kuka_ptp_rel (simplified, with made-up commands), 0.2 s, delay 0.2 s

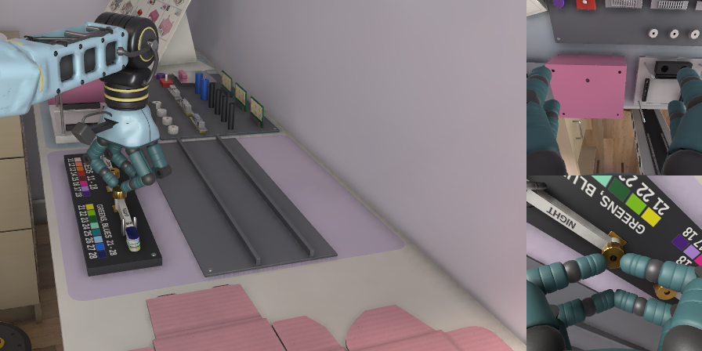R joints 30 66 -46 122 65 -90 -79, 382 -276 813, 0 0 -100, -58 81 0, 9, tips 19 -13 108, 19 12 109, -19 5 107, -19 -5 107. L joints 106 51 -94 94 -79 97 -47, 498 247 1023, 0 0 -100, 0 -100 0, 112, tips 19 66 131, 19 -66 131, -19 -66 131, -19 66 131. Torso joints 662. Base. Camera 243 -1046 1216, 38 82 -43, 92 -38 8

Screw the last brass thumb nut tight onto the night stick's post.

R: PTP_REL {A1 -0.69, A2 0.11, A3 0.84, A4 -0.20, A5 0.03, A6 -0.02, A7 7.31}
R: GRIP(0.0)
